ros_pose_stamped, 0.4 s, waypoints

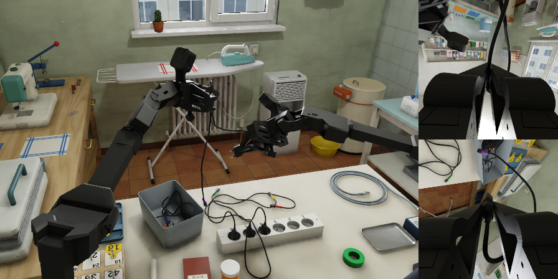R 456 -12 302, 54 56 -63, -29 83 48, 13. L 482 61 465, 43 -89 -17, 90 44 -4, 0. Camera -299 346 789, 83 -28 -48, -32 -95 1
right_pose: {position: {x: 0.4563, y: -0.0118, z: 0.3015}, orientation: {x: -0.062, y: 0.901, z: 0.286, w: 0.320}}
right_gripper: {position: 0.0132}
left_pose: {position: {x: 0.4824, y: 0.0612, z: 0.4649}, orientation: {x: 0.393, y: 0.654, z: -0.353, w: 0.541}}
left_gripper: {position: 0.0000}

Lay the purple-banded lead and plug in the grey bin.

right_pose: {position: {x: 0.4680, y: 0.0452, z: 0.2566}, orientation: {x: -0.047, y: 0.924, z: 0.268, w: 0.270}}
right_gripper: {position: 0.0452}
left_pose: {position: {x: 0.4825, y: 0.0622, z: 0.5141}, orientation: {x: 0.384, y: 0.658, z: -0.338, w: 0.553}}
